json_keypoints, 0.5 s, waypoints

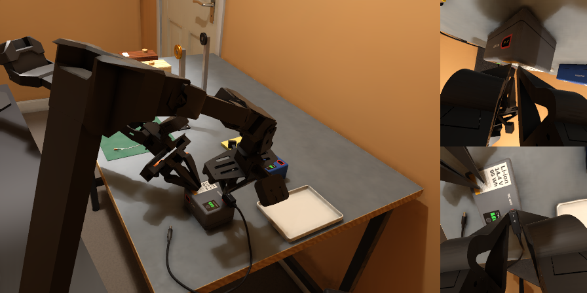R 465 -275 81, 1 29 -96, 100 -6 0, 13. L 428 -207 64, 41 -77 -50, 88 47 0, 9. Camera 94 -687 542, 53 65 -54, 81 -59 9
{"right": {"points": [463.5, -309.2, 195.8, 448.6, -274.0, 80.9, 481.3, -275.8, 80.8]}, "left": {"points": [379.2, -115.6, 123.9, 441.0, -200.6, 64.1, 415.1, -214.4, 64.1]}}

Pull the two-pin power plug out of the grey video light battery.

{"right": {"points": [463.7, -296.3, 199.1, 452.8, -273.2, 81.3, 475.5, -274.2, 81.3]}, "left": {"points": [379.3, -115.8, 123.9, 441.1, -200.8, 64.1, 415.2, -214.5, 64.1]}}
